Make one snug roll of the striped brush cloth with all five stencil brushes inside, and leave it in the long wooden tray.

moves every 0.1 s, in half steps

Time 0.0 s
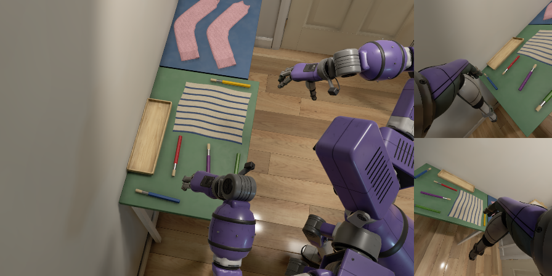C565 R570777420500600500411500546096t515488623i521606624m504606625r487607622e664747420 L494787339500600500589500454096t515512623i521394624m504394625r487393622e509767257

hold
B500499501
B502495503
B504490505
B506486508
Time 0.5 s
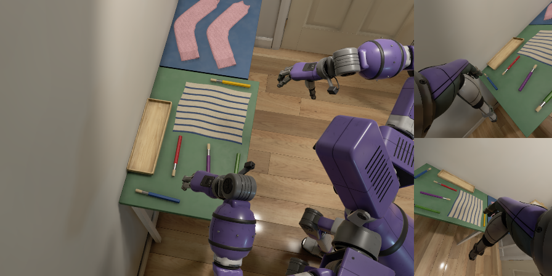C565 R570777420500600500411500545096t515488623i521606624m504606625r487607622e664747423 L494787339500600500589500455096t515512623i521394624m504394625r487393622e510767258

B507481511
B509478513
B510474515
B512471517
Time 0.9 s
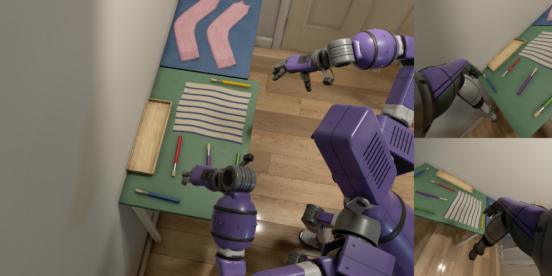C565 R566777429500600500409500542096t515488623i521606624m504606625r487607622e660747434 L493787345500600500591500458096t515512623i521394624m504394625r487393622e512767264

B513467519
B514466520
B514464521
B514464521
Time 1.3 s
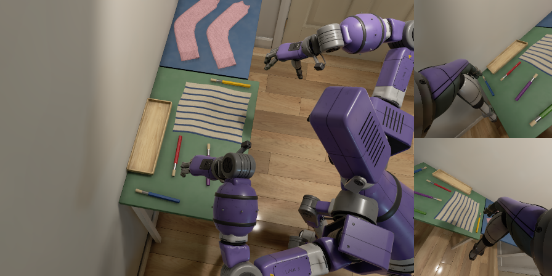C565 R560777441500600500407500536096t515488623i521606624m504606625r487607622e653747452 L492787353500600500593500464096t515512623i521394624m504394625r487393622e516767273

B515464521
B515464521
B514465520
B514466520
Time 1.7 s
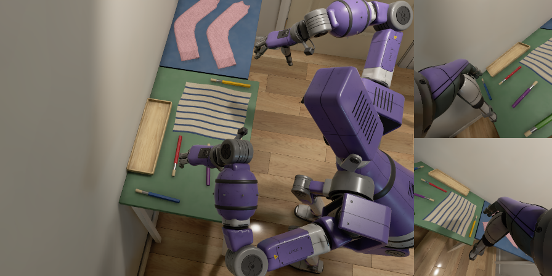C565 R553777452500600500405500531096t515488623i521606624m504606625r487607622e645747470 L491787360500600500595500469096t515512623i521394624m504394625r487393622e520767283

B513468519
B512470518
B510473515
B509477513
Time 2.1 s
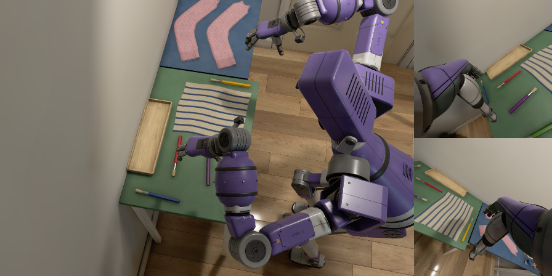C565 R546777464500600500403500525096t515488623i521606624m504606625r487607622e638747485 L489787368500600500597500475096t515512623i521394624m504394625r487393622e523767292

B508481511
B506485509
B504489506
B502494503
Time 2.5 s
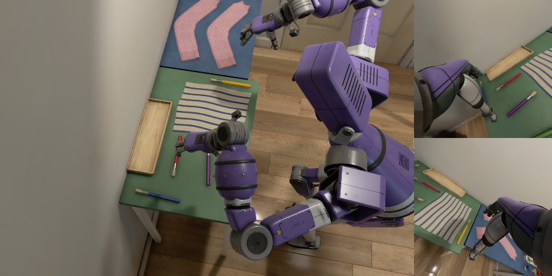C565 R542777469500600500402500522096t515488623i521606624m504606625r487607622e633747493 L488787372500600500597500478096t515512623i521394624m504394625r487393622e524767296

hold
hold
hold
Li499500500m500505500r500501500
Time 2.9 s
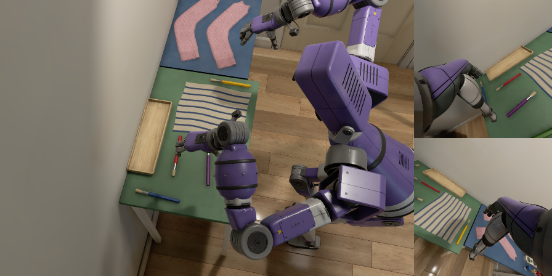C565 R542777469500600500402500522096t515488623i521606624m504606625r487607622e633747493 L488787372500600500598500478096t515512623i521394624m504394625r487393622e524767297

Li497500500m500529496r500518501
Li496500500m501554477r501548490
Li495500500m502553460r502563461
Lm502532455r502545449
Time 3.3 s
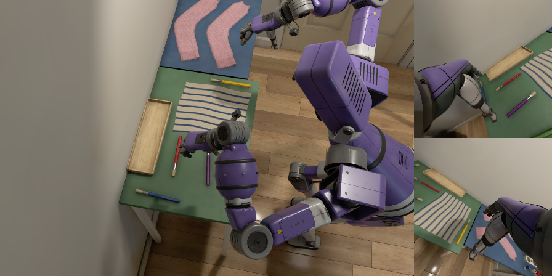C565 R542777469500600500402500522096t515488623i521606624m504606625r487607622e633747493 L488787372500600500598500478081t515512623i518395624m505437613r488428618e524767297

Lr502518456
Lm500501489r501501482
Lm500501496r500501493
Lr500500497
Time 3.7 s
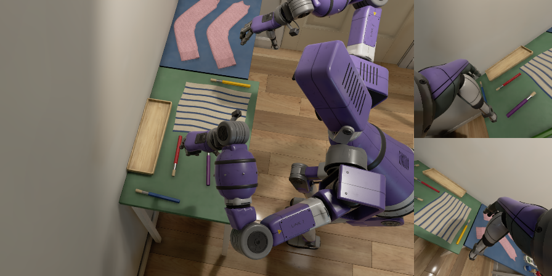C565 R542777469500600500402500522096t515488623i521606624m504606625r487607622e633747493 L488787372500600500598500478072t515512623i515395624m506456576r490459569e524767297

hold
Lr500500499
Rm500499500
Ri498500500m500485500r500492501
Ri496500500m500453485r500462496
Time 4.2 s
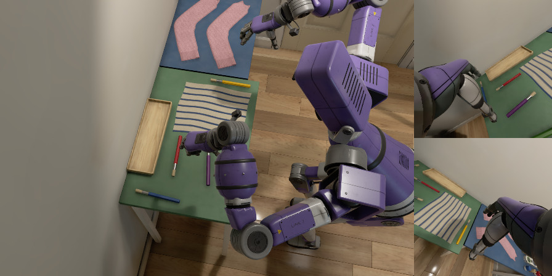C565 R542777469500600500402500522096t515488623i521606624m504603625r487605622e633747493 L488787372500600500598500478072t515512623i515395624m506457574r490460566e524767297

Ri495500500m501445465r502437471
Rm502457453r502446450
Ri498500500m502482464r503472453
Rr501495472
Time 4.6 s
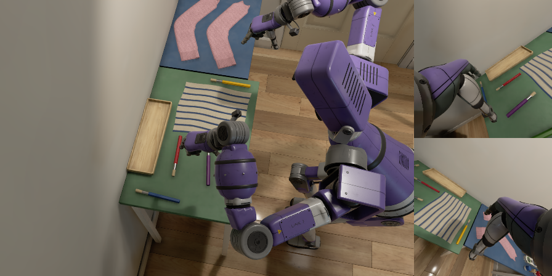C565 R542777469500600500402500522072t515488623i516604624m506545580r490540577e633747493 L488787372500600500598500478072t515512623i515395624m506457574r490460566e524767297

Rm501499494r500500491
Rr500501496
Rr500500498
hold
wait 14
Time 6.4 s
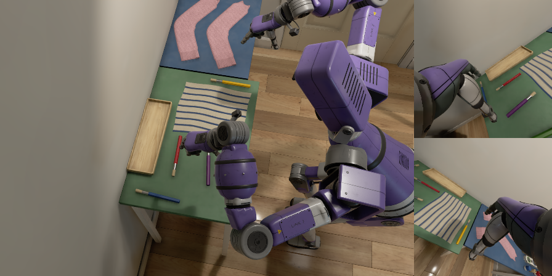C565 R542777469500600500402500522072t515488623i516605624m506544574r490540566e633747493 L488787372500600500598500478072t515512623i515395624m506457574r490460566e524767297

R500502504
R495508516497496501500
R491522532497490501500e499540516
R483540549496484502500e496560521
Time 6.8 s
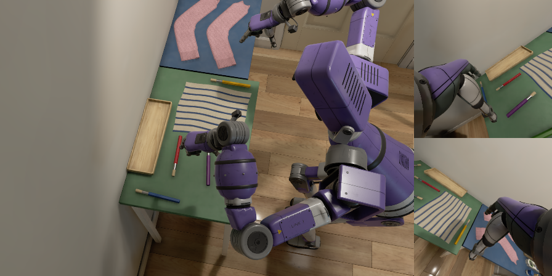C565 R540781474500600498401500517072t515488623i516605624m506544574r490540566e633751495 L488787372500600500598500478072t515512623i515395624m506457574r490460566e524767297

R475558558494476501500e486582526
R466578557496470500500e476598527
R458598544499464502500e462598523
R451610525502460501500e453598515
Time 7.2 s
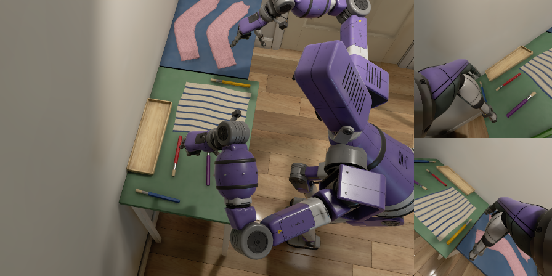C565 R532799485500600495400499492072t515488623i516605624m506544574r490540566e628771501 L488787372500600500598500478072t515512623i515395624m506457574r490460566e524767297

R447608504504458500500e444592507
R448600488507458500500e445574500
R455580481506464502500e450554497
R469554482506474502500e463536495
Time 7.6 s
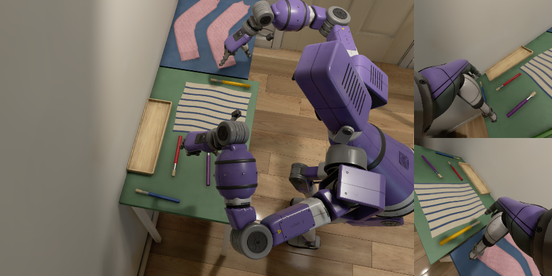C565 R522819482501600499407500464072t515488623i516605624m506544574r490540566e616788501 L488787372500600500598500478072t515512623i515395624m506457574r490460566e524767297

R483530489504486500500
R493508496502496501500
hold
hold
R502500501
